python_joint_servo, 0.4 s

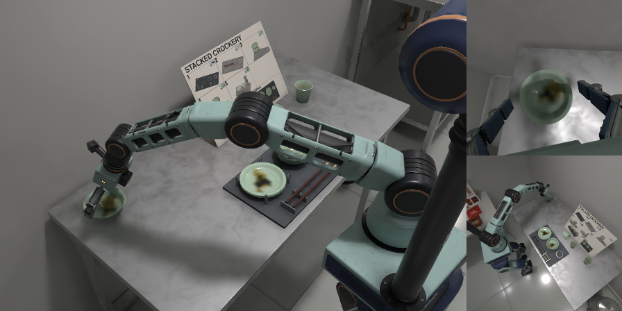R joints -36 67 -6 52 4 35 3, 695 423 71, 38 20 -90, 48 -88 0, 137. Torso joints 378. Base. Camera -212 692 1041, 55 -47 -69, -66 -75 -2
arm.servo_j([-0.623, 1.168, -0.099, 0.912, 0.069, 0.618, 0.061])
arm.gripper.move(0.137)
torso.move(0.378)
base.move(0.000, 0.000, 0.000)

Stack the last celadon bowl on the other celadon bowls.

arm.servo_j([-0.622, 1.199, -0.097, 0.906, 0.069, 0.593, 0.062])
arm.gripper.move(0.112)
